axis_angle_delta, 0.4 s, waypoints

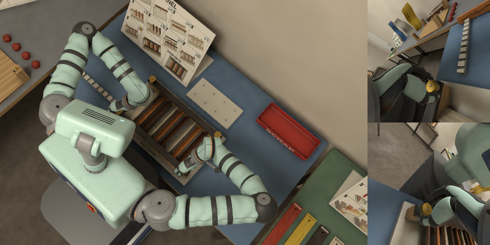R 258 -183 907, 1 1 -100, -91 42 0, 29, tips 13 18 104, 21 59 105, 5 60 105. L 257 181 908, 0 0 -100, 80 -61 -1, 29, tips 13 -19 104, 20 -61 106, 5 -60 105. Base. Camera 6 -306 2305, 27 18 -95, 67 -74 5

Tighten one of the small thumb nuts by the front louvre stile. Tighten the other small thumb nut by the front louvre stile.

right position: -0.1 0.1 0.1; rotation: -0.01 0.00 1.00 51.6; gripper: 2.9; thumb: 0.1 0.0 0.0; index: -0.1 0.1 0.0; middle: 0.0 0.1 0.0
left position: 0.0 0.0 0.0; rotation: 0.00 0.00 1.00 50.7; gripper: 3.0; thumb: -0.1 0.0 0.0; index: 0.0 0.0 -0.1
base: 0.0 0.0 0.0
